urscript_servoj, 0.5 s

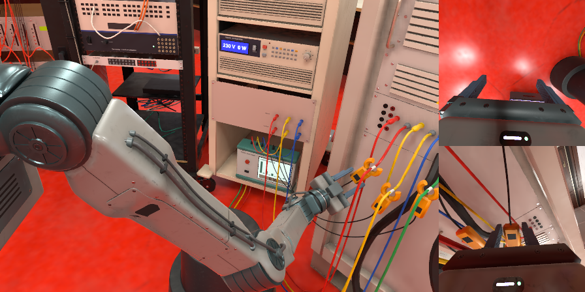R joints 7 38 53 -90 -48 -13, 538 -807 640, 51 -83 20, 66 54 53, 43. L joints 44 0 61 0 -105 0, 724 240 647, 0 0 -100, 0 -100 0, 110. Torso joints 565. Camera -288 -449 1258, 85 4 -53, 5 -100 1
servoj([0.1286, 0.6593, 0.9307, -1.5701, -0.8378, -0.2345]) # right
rq_move(156) # right
servoj([0.7674, 0.0009, 1.0643, 0.0000, -1.8309, 0.0008]) # left
rq_move(0) # left
set_torso([0.565])

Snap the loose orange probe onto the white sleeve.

servoj([0.0627, 0.5912, 1.0376, -1.5621, -0.9150, -0.3021]) # right
rq_move(157) # right
servoj([0.7671, 0.0000, 1.0657, -0.0006, -1.8317, 0.0003]) # left
